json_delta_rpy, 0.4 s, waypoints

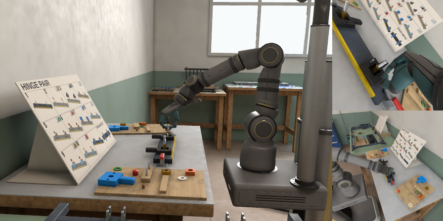R 411 -52 48, 6 5 -100, 93 35 7, 0, tips 15 29 90, 16 43 92, 5 38 54. Base. Camera 336 1143 327, 7 -98 -17, -100 -7 2

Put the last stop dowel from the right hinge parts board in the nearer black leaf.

{"arm": {"position": {"x": -0.2, "y": 0.1, "z": -10.3}, "grip": 0.01, "thumb": {"thumb_x": 0.5, "thumb_y": 3.4, "thumb_z": -1.5}, "index": {"index_x": 0.9, "index_y": -4.3, "index_z": -2.6}, "middle": {"middle_x": 0.0, "middle_y": 0.0, "middle_z": -0.1}}}
